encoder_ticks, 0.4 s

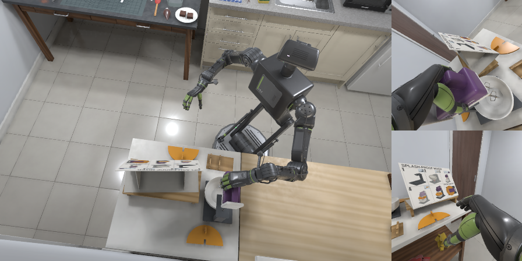R joints -16 44 5 128 48 -31 36, 442 -225 970, 42 60 -67, 89 -14 44, 92, tips 15 -7 124, 21 100 126, 4 100 125, -12 101 122, -28 100 104. L joints 63 44 -25 87 66 -88 -20, 583 304 1112, 17 8 -98, -76 64 -8, 69, tips 16 -2 124, 22 -86 125, 5 -86 126, -12 -86 122, -27 -83 109. Torso joints 451. Base. Camera 986 424 2295, -31 -34 -89, -83 55 8
1868,2552,2102,3506,2591,1698,2461,92,15,-7,124,21,100,126,4,100,125,-12,101,122,-28,100,104,2760,2546,1762,3039,2803,1044,1818,69,16,-2,124,22,-86,125,5,-86,126,-12,-86,122,-27,-83,109,451,0,0,2048

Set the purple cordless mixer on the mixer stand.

1866,2553,2104,3508,2592,1699,2461,92,15,-7,124,21,100,126,4,100,125,-12,101,122,-28,100,105,2750,2513,1710,2985,2735,1089,1772,54,16,-54,112,20,-58,120,5,-69,122,-13,-78,121,-27,-81,109,451,0,0,2048
